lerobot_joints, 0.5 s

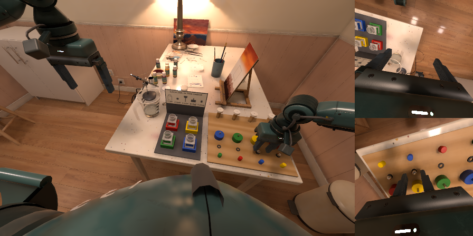R joints 102 58 -121 114 -93 68 -124, 405 -266 44, 1 0 -100, 2 100 0, 34. L joints 112 68 -90 112 106 -106 46, 390 314 270, 0 0 -100, 0 100 0, 110. Torso joints 296. Base. Camera 107 13 492, 66 11 -74, 16 -99 0
{"right_j1.pos": 101.6, "right_j2.pos": 57.5, "right_j3.pos": -121.5, "right_j4.pos": 113.7, "right_j5.pos": -93.3, "right_j6.pos": 67.6, "right_j7.pos": -123.8, "right_grip.pos": 31, "left_j1.pos": 111.7, "left_j2.pos": 67.6, "left_j3.pos": -89.6, "left_j4.pos": 111.5, "left_j5.pos": 105.7, "left_j6.pos": -105.8, "left_j7.pos": 46.2, "left_grip.pos": 100, "t1.pos": 295.7, "forward.pos": 0.0, "left.pos": 0.0, "turn_left.pos": 0.0}

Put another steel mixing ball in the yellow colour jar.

{"right_j1.pos": 99.0, "right_j2.pos": 56.0, "right_j3.pos": -121.9, "right_j4.pos": 111.9, "right_j5.pos": -94.6, "right_j6.pos": 65.7, "right_j7.pos": -123.5, "right_grip.pos": 20, "left_j1.pos": 111.7, "left_j2.pos": 67.6, "left_j3.pos": -89.6, "left_j4.pos": 111.6, "left_j5.pos": 105.7, "left_j6.pos": -105.8, "left_j7.pos": 46.2, "left_grip.pos": 100, "t1.pos": 295.7, "forward.pos": 0.0, "left.pos": -0.2, "turn_left.pos": 0.0}
